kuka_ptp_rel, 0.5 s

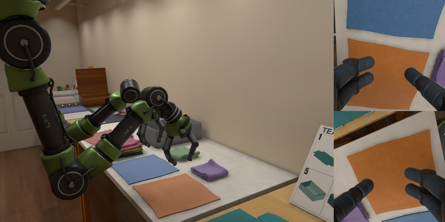R joints 0 5 127 -9 -88 -169, 519 -242 180, 8 0 -100, -96 26 -8, 39, tips 0 -29 145, 12 27 147, -12 28 146. L joints -35 15 114 -27 -91 -150, 520 -17 180, 9 0 -100, 99 8 9, 39, tips 0 28 146, 12 -27 147, -12 -27 147. Torso joints 624. Base. Camera 54 -1006 538, 47 86 -21, 88 -48 -3

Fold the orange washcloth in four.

R: PTP_REL {A1 1.29, A2 0.21, A3 -0.44, A4 0.73, A5 0.16, A6 -0.46}
R: GRIP(39.8)
L: PTP_REL {A1 -0.35, A2 0.80, A3 -1.24, A4 0.45, A5 -0.15, A6 0.08}
L: GRIP(38.8)
